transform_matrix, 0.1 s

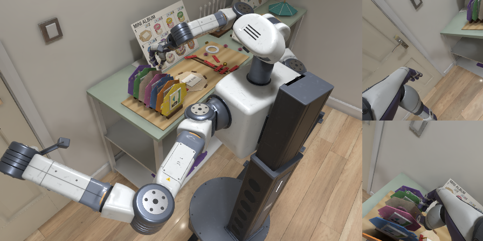R 502 117 230, 9 3 -100, 96 25 9, 13, tips 15 33 124, 24 61 125, 7 61 126, -10 40 66, -21 39 59. L 229 703 223, 0 0 -100, -100 0 0, 96, tips 15 12 123, 21 -106 124, 4 -106 125, -13 -107 122, -28 -104 102. Base. Camera -374 631 925, 55 -41 -72, -58 -81 1
right matrix: -0.251 0.964 0.091 0.502 0.968 0.250 0.026 0.117 0.002 0.094 -0.996 0.230; gripper: 0.013; thumb: 0.015 0.033 0.124; index: 0.024 0.061 0.125; middle: 0.007 0.061 0.126; ring: -0.010 0.040 0.066; little: -0.021 0.039 0.059
left matrix: 0.001 -1.000 -0.001 0.229 -1.000 -0.001 0.001 0.703 -0.001 0.001 -1.000 0.223; gripper: 0.096; thumb: 0.015 0.012 0.123; index: 0.021 -0.106 0.124; middle: 0.004 -0.106 0.125; ring: -0.013 -0.107 0.122; little: -0.028 -0.104 0.102
base: 0.000 0.000 0.000

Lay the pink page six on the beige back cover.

right matrix: -0.252 0.963 0.096 0.498 0.968 0.250 0.025 0.132 0.000 0.099 -0.995 0.229; thumb: 0.015 0.033 0.125; ring: -0.010 0.040 0.067
left matrix: 0.000 -1.000 0.000 0.229 -1.000 0.000 0.000 0.703 0.000 0.000 -1.000 0.223
